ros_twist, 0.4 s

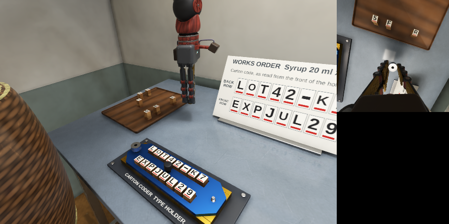R 561 -306 95, 1 0 -100, 100 -8 1, 26. Base. Camera -24 -451 370, 81 33 -49, 32 -94 -9

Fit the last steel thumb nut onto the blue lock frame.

twist: {linear: {x: -0.281, y: -0.071, z: 0.000}, angular: {x: 0.00, y: 0.00, z: 0.19}}
gripper: {position: 0.000}
cmd_vel: {linear: {x: 0.000, y: 0.000}, angular: {z: 0.000}}
